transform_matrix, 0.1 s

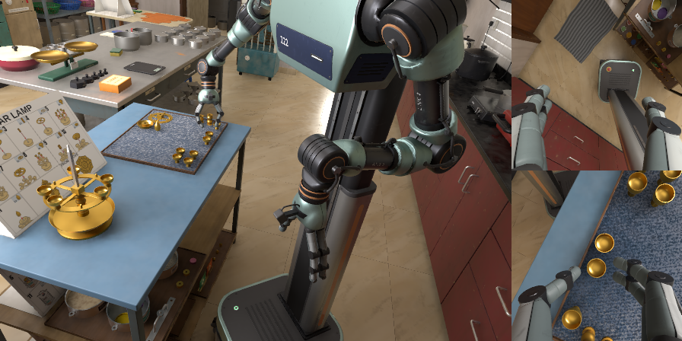R 105 -623 860, 7 34 -94, 98 -19 0, 46, tips 0 -32 146, 12 31 147, -12 31 147. L 202 236 982, 1 0 -100, -1 -100 0, 126, tips 0 75 145, 12 -74 147, -12 -74 147. Base. Camera 571 646 1526, -41 -73 -55, -90 43 10
right matrix: 0.172 0.983 0.068 0.105 0.921 -0.185 0.342 -0.623 0.349 0.004 -0.937 0.860; gripper: 0.046; thumb: 0.000 -0.032 0.146; index: 0.012 0.031 0.147; middle: -0.012 0.031 0.147
left matrix: 1.000 -0.007 0.006 0.202 -0.007 -1.000 0.002 0.236 0.006 -0.002 -1.000 0.982; gripper: 0.126; thumb: 0.000 0.075 0.145; index: 0.012 -0.074 0.147; middle: -0.012 -0.074 0.147
base: 0.000 0.000 0.000

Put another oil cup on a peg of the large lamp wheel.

right matrix: 0.172 0.983 0.063 0.105 0.923 -0.183 0.338 -0.623 0.344 0.000 -0.939 0.850; middle: -0.012 0.031 0.146
left matrix: 1.000 -0.007 0.005 0.202 -0.007 -1.000 0.002 0.236 0.005 -0.002 -1.000 0.982
